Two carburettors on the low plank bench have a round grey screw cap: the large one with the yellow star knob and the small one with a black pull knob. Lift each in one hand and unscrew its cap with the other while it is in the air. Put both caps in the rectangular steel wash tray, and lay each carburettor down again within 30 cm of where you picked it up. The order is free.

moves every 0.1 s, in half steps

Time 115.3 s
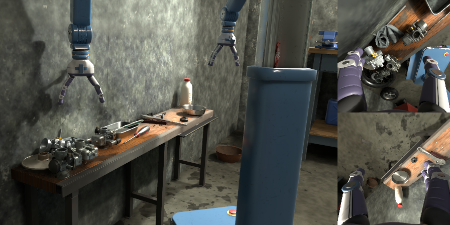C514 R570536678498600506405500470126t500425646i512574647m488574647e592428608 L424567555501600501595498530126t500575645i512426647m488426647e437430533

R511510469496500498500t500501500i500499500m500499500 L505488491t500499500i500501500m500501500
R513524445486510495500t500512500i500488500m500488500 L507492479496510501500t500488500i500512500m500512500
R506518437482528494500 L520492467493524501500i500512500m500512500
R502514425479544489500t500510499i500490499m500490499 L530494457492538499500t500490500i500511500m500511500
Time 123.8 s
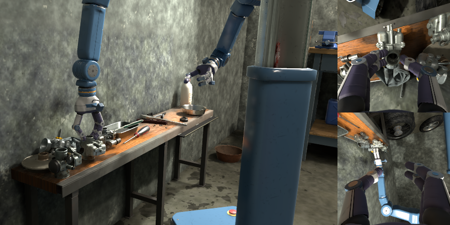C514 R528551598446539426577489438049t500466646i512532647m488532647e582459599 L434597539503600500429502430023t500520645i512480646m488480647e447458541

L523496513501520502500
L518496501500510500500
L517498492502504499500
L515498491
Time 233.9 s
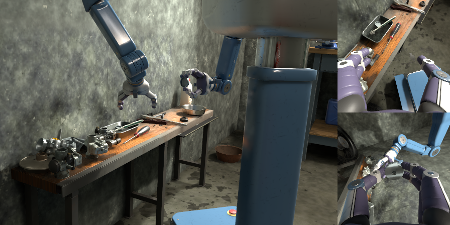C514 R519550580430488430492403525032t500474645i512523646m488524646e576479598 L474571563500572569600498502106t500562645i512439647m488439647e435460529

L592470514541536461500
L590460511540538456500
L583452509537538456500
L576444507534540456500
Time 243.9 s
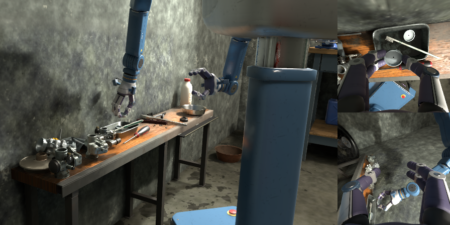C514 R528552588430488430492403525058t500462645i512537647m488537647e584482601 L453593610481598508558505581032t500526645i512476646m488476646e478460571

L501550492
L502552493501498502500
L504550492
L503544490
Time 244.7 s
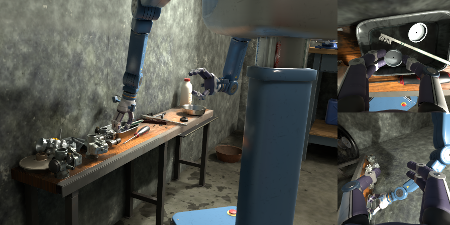C514 R528552588430488430492403525058t500462645i512537647m488537647e584482601 L453611610481598507558505582032t500526645i512476646m488476646e480480569

hold
L504498492
hold
L503494490
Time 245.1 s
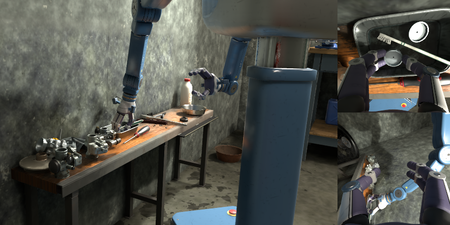C514 R528552588430488430492403525058t500462645i512537647m488537647e584482601 L453612610481598508558505582032t500526645i512476646m488476646e480481569

L501492492
hold
Lt500479493i500517495m500517495
Lt500493498i500506499m500506499
Lt500501500i500499500m500499500
Lt500503500i500497500m500497500
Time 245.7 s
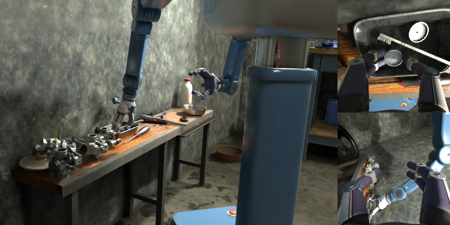C514 R528552588430488430492404525058t500462645i512537647m488537647e584482601 L453612610481598508558505582036t500528645i512475647m488474647e480481569

Lt500503500i500497500m500497500
hold
Lt500501500i500498500m500498500
Li500498500
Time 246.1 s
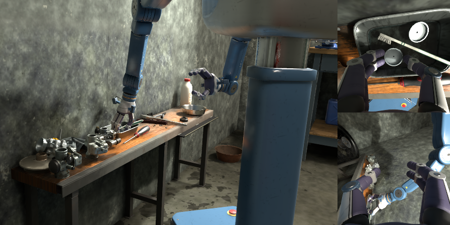C514 R528552588430488430492403525058t500462645i512537647m488537647e584482601 L453612610481598508558505582041t500530645i512472647m488472647e480481569

L501492492
L501480492m500499500
L501466492t500501500
L502452493
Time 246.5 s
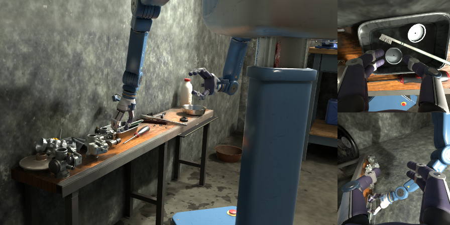C514 R528552589430488430492404525058t500462645i512537647m488537647e584482601 L453608610481598508558505582042t500530645i512471647m488471647e479478569

L503440490
L503424490
L501412492
L501416489
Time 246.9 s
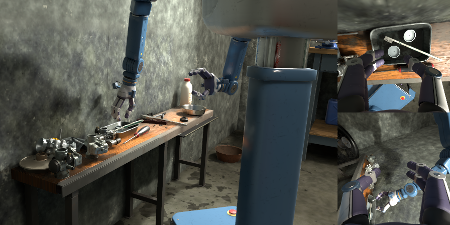C514 R528552589430488430492404525058t500462645i512537647m488537647e584482601 L453593610481598508558505582043t500531645i512471647m488471647e478463571

L501432489
L501458489
L503478490
hold
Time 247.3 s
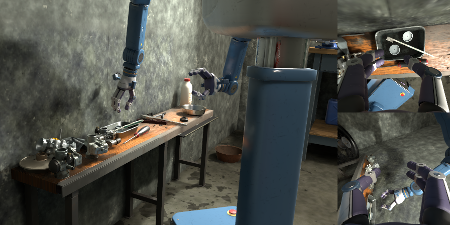C514 R528552588430488430492404525058t500462645i512537647m488537647e584482601 L453586610481598508558505582043t500531645i512471647m488471647e477453571

hold
hold
hold
hold
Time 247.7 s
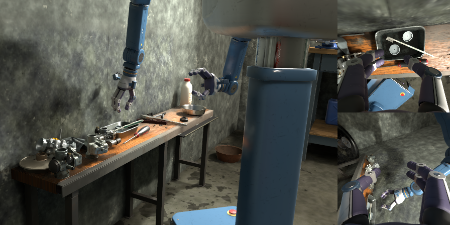C514 R528552588430488430492403525058t500462645i512537647m488537647e584482601 L453586610481598508558505582043t500531645i512471647m488471647e478453571

hold
hold
hold
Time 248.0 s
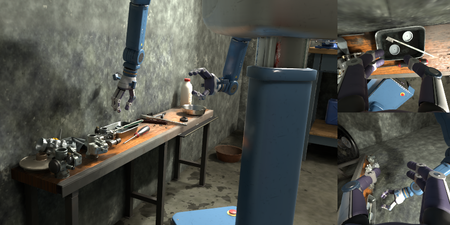C514 R528552588430488430492403525058t500462645i512537647m488537647e584482601 L453586610481598508558505582043t500531645i512471647m488471647e478453571

hold
hold
L500496490
done
